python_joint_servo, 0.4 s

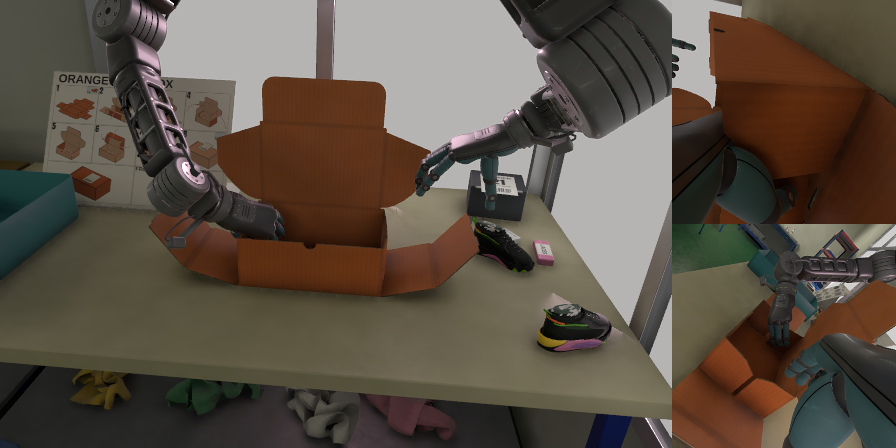R joints 15 48 -52 105 91 -81 -112, 263 -151 154, -6 24 -97, -82 55 19, 96, tips 15 -16 121, 21 106 124, 4 106 125, -12 107 121. L joints -40 13 -67 79 -94 -77 60, -8 61 30, 38 61 -70, -82 57 5, 0, tips 17 -45 120, 21 -58 124, 4 -55 123, -12 -57 122. Torso joints 577. Base. Camera -333 -773 495, 45 78 -43, 87 -49 4
right.servo_j([0.268, 0.831, -0.912, 1.828, 1.582, -1.422, -1.953])
right.gripper.move(0.096)
right.move_thumb(0.015, -0.016, 0.121)
right.move_index(0.021, 0.106, 0.124)
right.move_middle(0.004, 0.106, 0.125)
right.move_ring(-0.012, 0.107, 0.121)
left.servo_j([-0.691, 0.224, -1.174, 1.373, -1.643, -1.337, 1.039])
left.gripper.move(0.000)
left.move_thumb(0.017, -0.045, 0.120)
left.move_index(0.021, -0.058, 0.124)
left.move_middle(0.004, -0.055, 0.123)
left.move_ring(-0.012, -0.057, 0.122)
torso.move(0.577)
base.move(0.000, 0.000, 0.000)

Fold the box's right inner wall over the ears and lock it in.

right.servo_j([0.314, 0.804, -0.902, 1.711, 1.622, -1.486, -2.012])
right.gripper.move(0.079)
right.move_thumb(0.015, -0.003, 0.124)
right.move_index(0.021, 0.089, 0.126)
right.move_middle(0.004, 0.089, 0.125)
right.move_ring(-0.012, 0.091, 0.122)
left.servo_j([-0.683, 0.209, -1.174, 1.332, -1.659, -1.357, 1.044])
left.move_thumb(0.018, -0.057, 0.115)
left.move_index(0.020, -0.045, 0.119)
left.move_middle(0.004, -0.054, 0.123)
